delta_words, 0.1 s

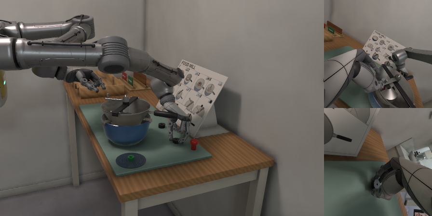R 78 528 1109, -16 94 -31, 88 -1 -48, 27, tips 15 29 135, 26 73 136, 7 72 137, -11 44 72. L -243 342 1170, 77 50 -39, -45 0 -89, 14, tips 15 -29 134, 16 -72 135, 7 -47 80, -11 -43 72. Base. Camera 560, 1 34 94, 100 -4 0

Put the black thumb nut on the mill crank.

R left 2 down 3 away 1 tipaway 0 close 15t501510497i500493498m500494497r500500498 L right 0 open 1t500501500i499499500m500500500r500500500 B500500500
